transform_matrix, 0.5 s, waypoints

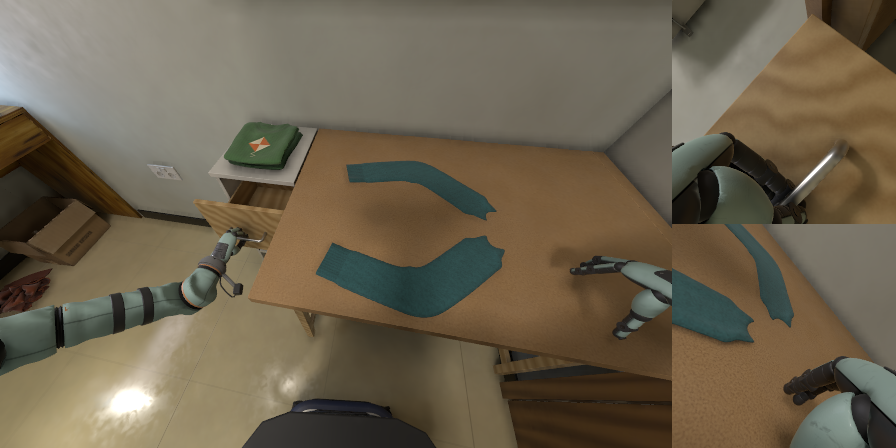R 386 -402 843, 0 0 -100, 100 0 0, 81, tips 13 -10 103, 18 89 104, 3 90 105. L 601 305 655, 70 -10 -70, -70 9 -71, 0, tips 14 -36 103, 17 -42 104, 6 -41 102. Base. Head 3 34. Camera 244 6 1206, 61 4 -79, 5 -100 -2
right matrix: -0.001 1.000 -0.003 0.386 1.000 0.001 0.000 -0.402 0.000 -0.003 -1.000 0.843; gripper: 0.081; thumb: 0.013 -0.010 0.103; index: 0.018 0.089 0.104; middle: 0.003 0.090 0.105
left matrix: -0.138 -0.696 0.705 0.601 -0.990 0.093 -0.102 0.305 0.005 -0.712 -0.702 0.655; gripper: 0.000; thumb: 0.014 -0.036 0.103; index: 0.017 -0.042 0.104; middle: 0.006 -0.041 0.102
base: 0.000 0.000 0.000
head: 0.052 0.600

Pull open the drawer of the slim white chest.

right matrix: -0.001 1.000 -0.002 0.385 1.000 0.001 0.002 -0.402 0.002 -0.002 -1.000 0.842
left matrix: -0.141 -0.692 0.708 0.507 -0.990 0.096 -0.103 0.319 0.003 -0.715 -0.699 0.661; thumb: 0.018 -0.069 0.082; index: 0.015 -0.021 0.092; middle: 0.005 -0.035 0.098
head: 0.049 0.600
